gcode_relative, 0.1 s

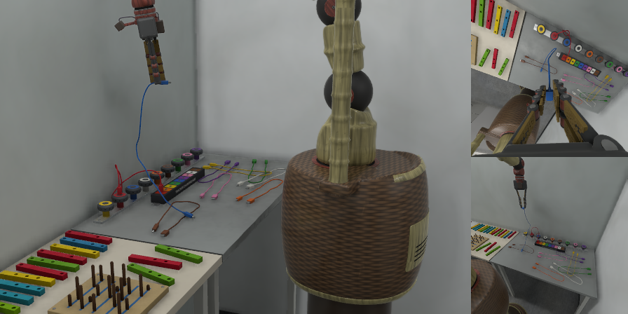R 613 87 432, -12 -9 -99, 60 -80 0, 16. Base. Camera -596 1581 734, 51 -81 -28, -85 -53 0

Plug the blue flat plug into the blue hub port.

G91 G1 X-9.8 Y-9.5 Z19.9 A0.0 B0.0 C0.0 S0.0
